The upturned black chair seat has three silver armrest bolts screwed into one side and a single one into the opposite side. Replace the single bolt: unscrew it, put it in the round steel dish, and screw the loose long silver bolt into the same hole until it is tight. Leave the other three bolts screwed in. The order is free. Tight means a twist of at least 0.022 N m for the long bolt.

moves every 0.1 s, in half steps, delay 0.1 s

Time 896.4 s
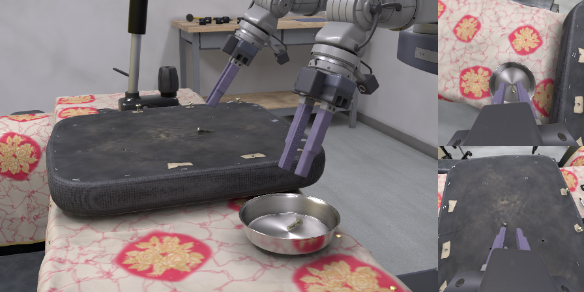C518 R494563503450586493492504600022e543508521 L526565419465590475442500582024e569508449

R497512480505514486500
R499506492503508492500
hold
R502498501
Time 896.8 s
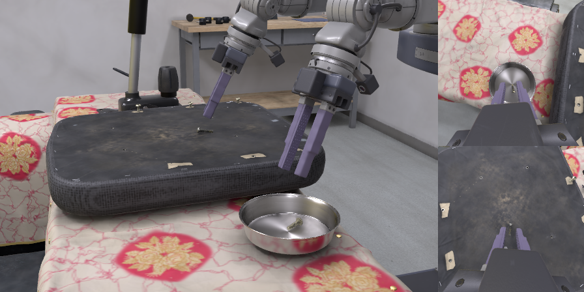C518 R493565499458591500500500600022e539508515 L526565419465590475442500582024e569508449

hold
L500498503
R500508500e500510500 L500508503e500510500
R500524500e500526500 L500524503e500526500
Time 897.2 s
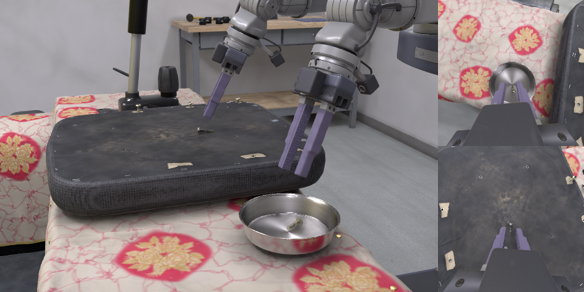C518 R493565499458591500500500600022e539509515 L526565419465590475442500582024e569509449

R500538500e500540500 L502536501e500540500
R500538503e500540500 L502536501e500540500
R500526503e500528503 L502524501e500528500
hold
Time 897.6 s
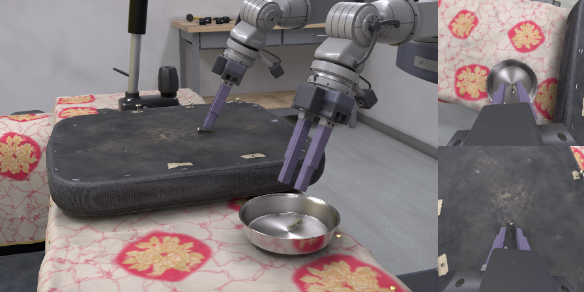C518 R493573499458591500500500600022e539516515 L526572419464590475442500582024e569516449

hold
hold
hold
R502498501500500500478
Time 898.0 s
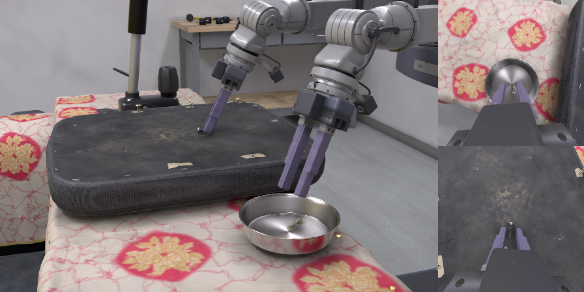C518 R493573499458591500500500600022e539516515 L526573419464590475442500582024e569516449

hold
hold
hold
hold
hold
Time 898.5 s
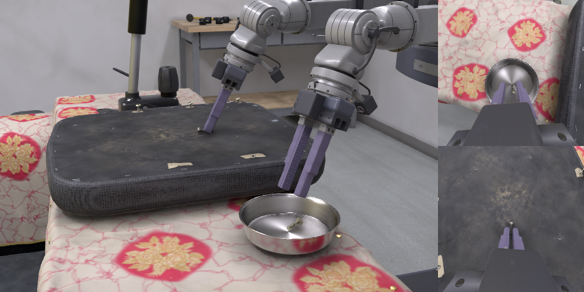C518 R493573499458591500500500600005e539516515 L526573419464590475442500582024e569516449

hold
hold
R499494502 L500494500
R499484502e500486500 L500484500e498486499
R502466501e502470501 L500466503e500470500
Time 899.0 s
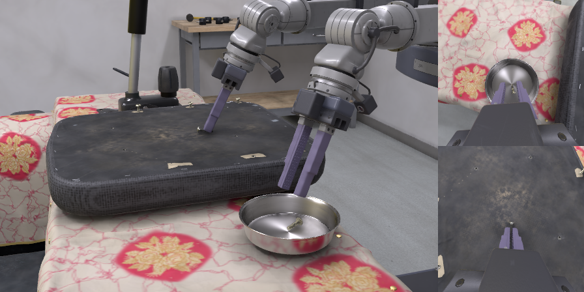C518 R493572499458591500500500600004e539515515 L526572418465590475442500582024e569515449

R502450501e504458501 L500450503e503458502
R502442501e507452500 L502440501e505452504
R502440501e507454500 L502440501e505454504
R502444501e504454501 L502444501e503454502
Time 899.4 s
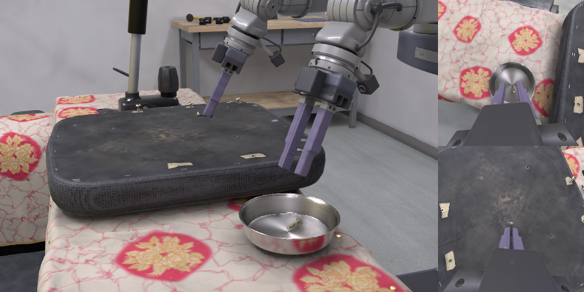C518 R493562499457590500500500600004e540506515 L526562419464590474442500582024e569506449

R500456503e494456501 L500456503e495456496
R499474502e494474501 L499474502e495474496
hold
hold
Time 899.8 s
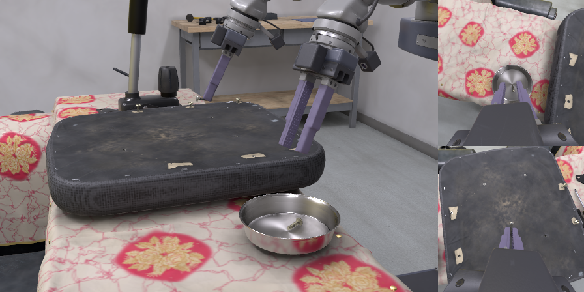C518 R493557499458591500500500600004e539500515 L526557419465590475442500582024e568500449

R502498501 L502498501
hold
hold
R509500502500488497500 L501500518506502499500
R517504501499474492500 L501504538514506498500
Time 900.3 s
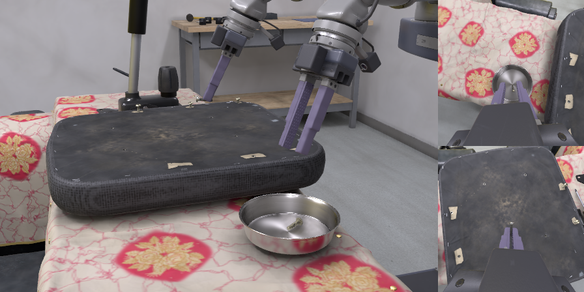C518 R493557499458591500500500600004e539500515 L526557419465590475443500582024e569500449

R522506501497466488500 L500506553518508499500
R523506500497466488500 L500504556520508500500
R523506500496466489500 L500504556520508500500
R524502498494464491500 L501502554521508499500
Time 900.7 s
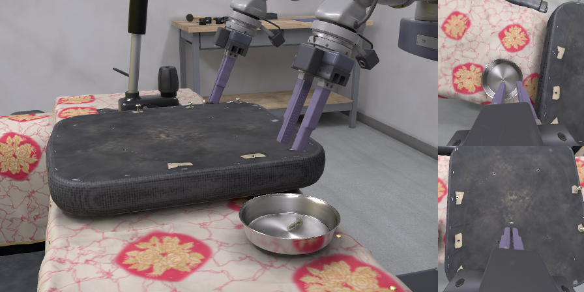C518 R497559498466594490476502597004e539500521 L526558429464593489447489584024e569500451

R523500500495464494500 L501500554521510499500
R523500500495464494500 L501498554520510500500
R526498499493464492500 L501496554520508500500
R526496499492464494500 L501494554520508500500
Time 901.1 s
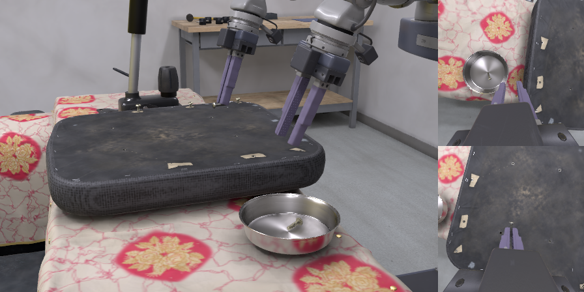C518 R502559498475594478452508588004e538500527 L526559440465593505452478585024e569500451

R524494501491464496500 L501492554520508500500
R526494499491464496500 L501490554522508501500
R526492499490464497500 L501488554520508503500
R523490500488466499500 L503486552519510502500
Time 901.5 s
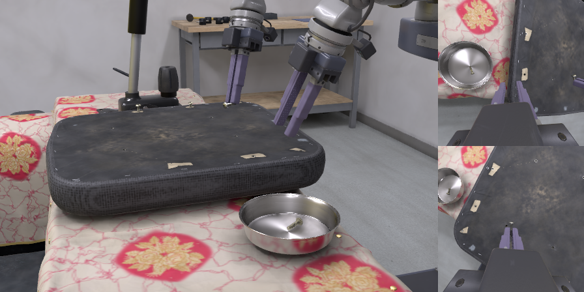C518 R507559498486593467432515572004e537500533 L526557451465591520457465583024e569500453

R522488501487466500500 L504486551519510502500
R524488501487466500500 L504484551522508501500
R524486501486466502500 L504480551522508501500
R523484503486466502500 L504480551520508503500
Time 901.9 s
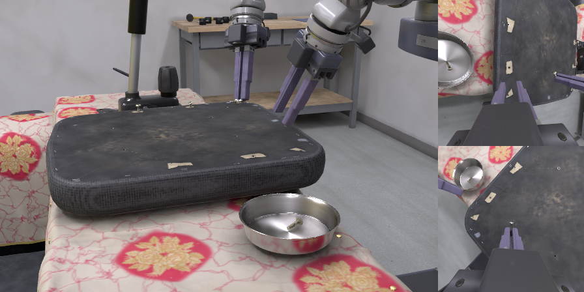C518 R512557498495590457416520551004e537500538 L527555462466587535463453580024e569500454

R523482503485466503500 L505478549519508502500
R523480503484468505500 L504476548520508503500
R524478505484468505500 L505474546520508503500
R524478505482468504500 L505472546520508503500
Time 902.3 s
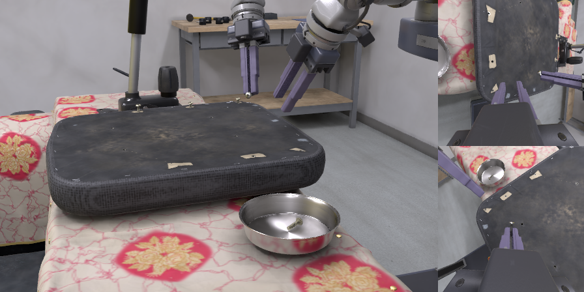C518 R517553498504585447406521527004e536500544 L528551472466580549468441574024e570500455

R522476504481470505500 L505472546520508503500
R521474506480470507500 L503470545520506503500
R521474506480470510500 L504468544519506505500
R521472506480470510500 L506468542519508505500
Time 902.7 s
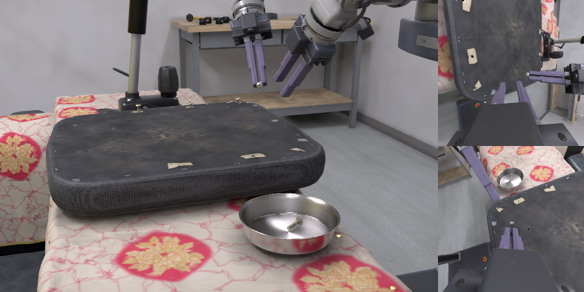C518 R521548499513577438402519503004e536500549 L528545481468572562473430567024e570500456

R520470507478472509500 L507466540520508503500
R520470510478474509500 L505464539520508503500
R520468510477474510500 L506462538521506506500
R520466510476474512500 L506460538521506506500
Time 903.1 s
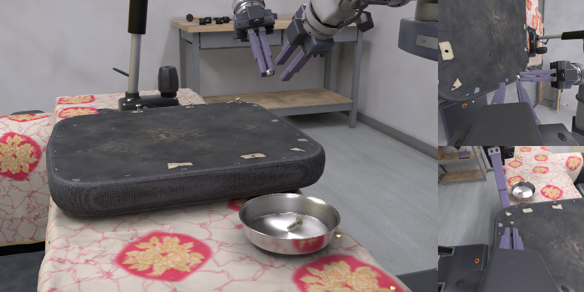C518 R525543500521568430402510481004e535500555 L529539489470561573478421557024e570500457

R516472509480478510500 L507466530518506503500
R511478509484484508500 L503474522513504503500
R506486505492492504500 L501484511
hold
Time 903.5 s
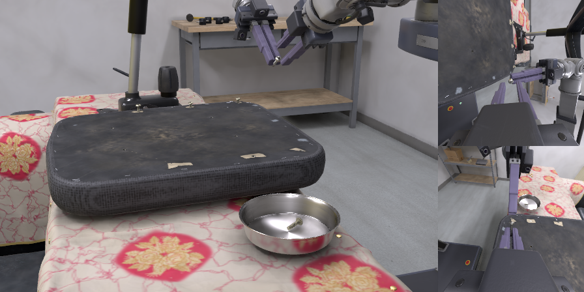C518 R528538502527560425406500466004e535500558 L530533495470552580482415549024e570500458

hold
R500498500500500500500 L502496501500500500500
L500498503
L497506510496500499500
L494514521492500497500
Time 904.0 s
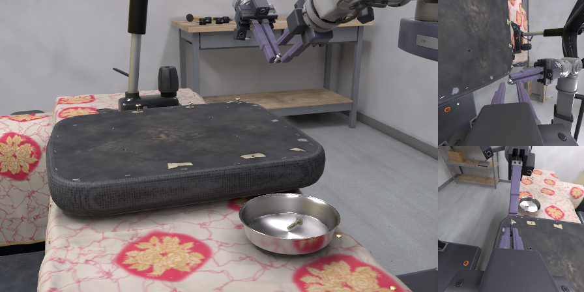C518 R528538502527560425406500466004e534500558 L530533495470552580482414549024e570500459

L495516524491500496500
L497514520492500497500
L499508512496500499500
hold
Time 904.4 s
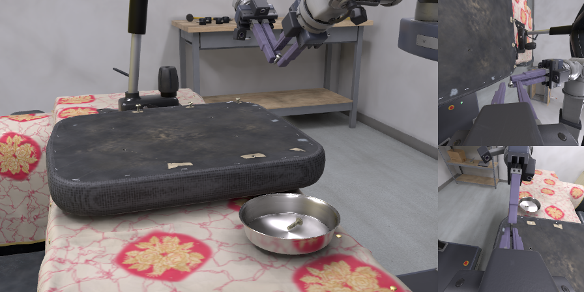C518 R528538502527560425406500466004e534500558 L529536499472557577480418553024e569500464

hold
L502498501500500500500
hold
hold
L500498500500500500485
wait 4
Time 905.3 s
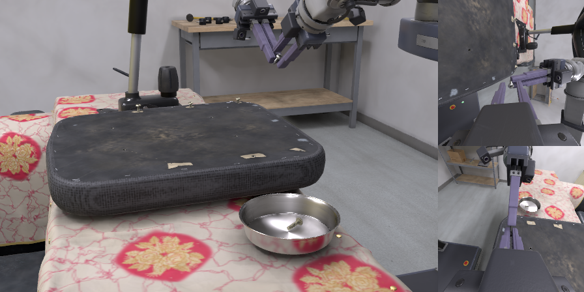C518 R528538502527560425406500466004e534500558 L529536499472557577480418554020e569500464

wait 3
L502498501500500500497
hold
hold
R499498502500500500518
hold
hold
R502498501 L502498501
